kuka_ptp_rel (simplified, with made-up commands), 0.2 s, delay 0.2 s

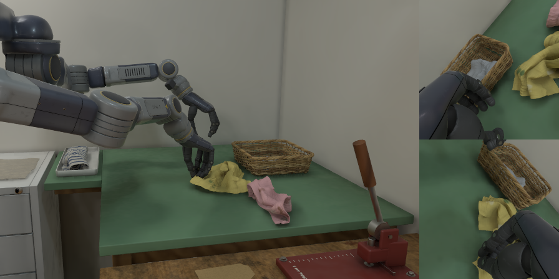R joints -43 75 -72 28 45 -50 40, 478 354 37, 2 6 -100, 78 63 5, 0, tips 16 38 125, 22 50 125, 5 48 126, -13 47 122, -27 49 109. L joints 86 81 -81 74 94 -59 -24, 499 522 123, 4 -1 -100, -99 14 -4, 34, tips 15 -22 124, 21 -71 125, 4 -71 125, -12 -72 122, -28 -74 110. Torso joints 525. Base. Camera 471 -773 385, 4 98 -21, 100 -4 2

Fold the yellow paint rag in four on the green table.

R: PTP_REL {A1 2.82, A2 -0.84, A3 -0.68, A4 4.91, A5 -1.43, A6 -1.78, A7 2.33}
R: GRIP(0.5)
L: PTP_REL {A1 0.21, A2 -0.12, A3 -0.50, A4 1.36, A5 -0.97, A6 0.60, A7 1.88}
L: GRIP(32.4)
L: SET_thumb({thumb_x -0.1, thumb_y -2.2, thumb_z 0.0})
L: SET_middle({middle_x 0.0, middle_y 1.1, middle_z 0.0})
L: SET_little({little_x 0.0, little_y 1.2, little_z 0.0})
